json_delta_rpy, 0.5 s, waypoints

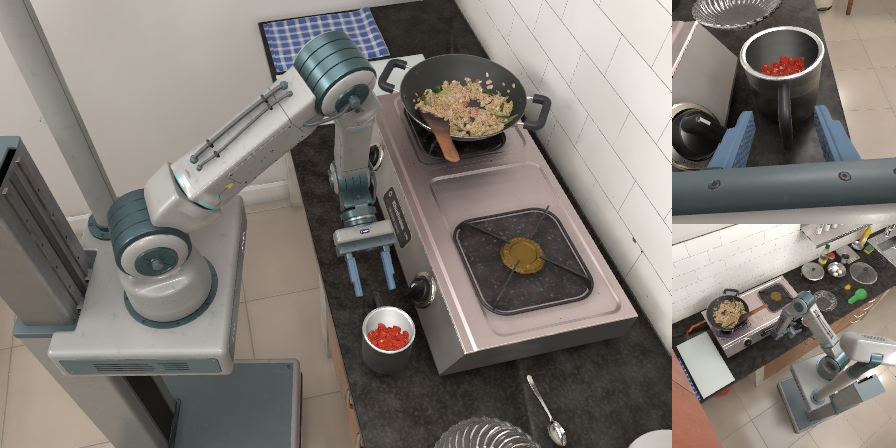R 429 42 91, 20 -85 -48, -97 -23 0, 54. Base. Camera 353 -588 1100, 0 61 -79, 100 -1 -1

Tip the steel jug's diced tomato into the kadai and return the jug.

{"arm": {"position": {"x": 6.0, "y": -25.4, "z": -32.2}, "rotation": {"roll": 0.5, "pitch": 0.6, "yaw": -0.4}}}
